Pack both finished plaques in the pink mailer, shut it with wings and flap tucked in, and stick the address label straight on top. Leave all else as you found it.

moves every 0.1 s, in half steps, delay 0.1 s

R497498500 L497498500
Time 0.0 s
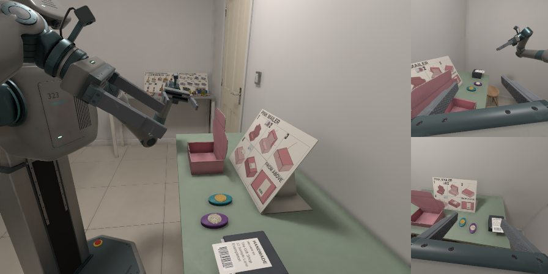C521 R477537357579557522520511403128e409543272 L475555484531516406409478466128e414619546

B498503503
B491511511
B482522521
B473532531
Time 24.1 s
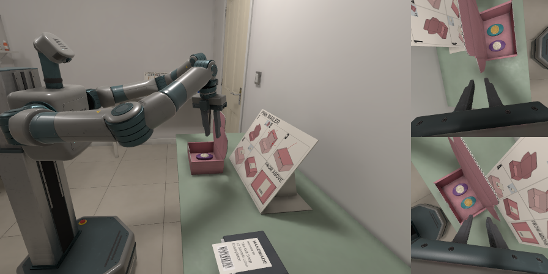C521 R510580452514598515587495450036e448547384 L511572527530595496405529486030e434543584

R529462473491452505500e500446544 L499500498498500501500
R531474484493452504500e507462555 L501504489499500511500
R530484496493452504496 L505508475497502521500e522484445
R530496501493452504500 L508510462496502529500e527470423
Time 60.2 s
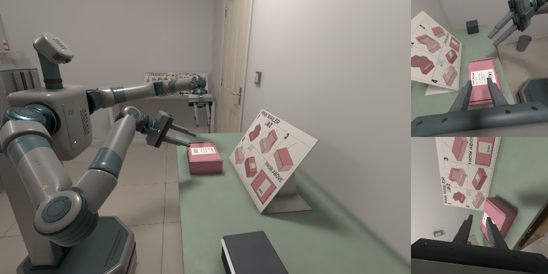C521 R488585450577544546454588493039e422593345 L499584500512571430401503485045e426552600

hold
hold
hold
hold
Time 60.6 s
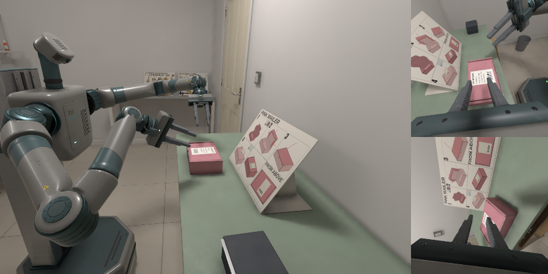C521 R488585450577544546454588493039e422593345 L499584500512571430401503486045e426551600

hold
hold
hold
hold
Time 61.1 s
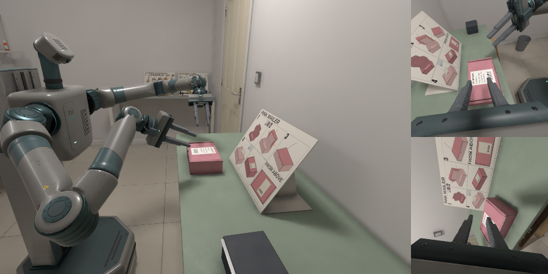C521 R488585450577544546454588493039e422593345 L499584500512571430401503486045e426551600

done
